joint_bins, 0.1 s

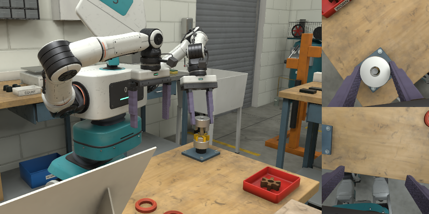R joints 128 34 -91 112 -53 97 -88, 330 -112 172, 0 0 -100, -22 -98 0, 128. L joints -39 143 63 116 119 -62 26, 421 85 132, 25 -23 -94, -68 -73 0, 57. Torso joints 244. Base. Camera 895 -916 473, -53 81 -25, 84 55 1

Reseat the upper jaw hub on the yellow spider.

128 128 128 128 128 128 128 255 127 128 125 131 124 132 130 93 128 128 128 128
